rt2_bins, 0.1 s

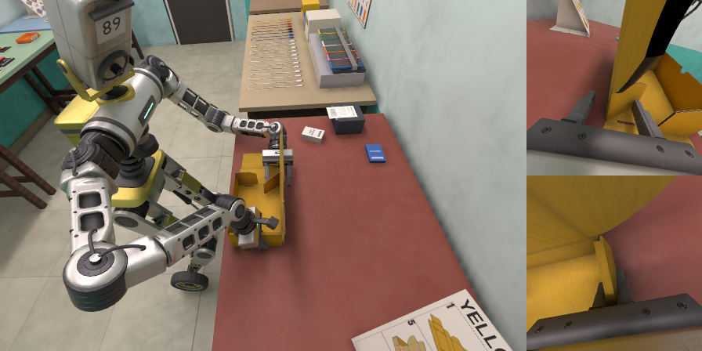R 448 -275 22, 35 0 -94, 2 -100 0, 9. L 487 -54 33, 1 -94 -34, -100 -1 0, 65. Base. Camera 504 -599 731, -8 64 -77, 100 4 -7

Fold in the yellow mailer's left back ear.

0 128 128 128 128 128 128 237 129 128 128 128 128 128 104 128 128 128
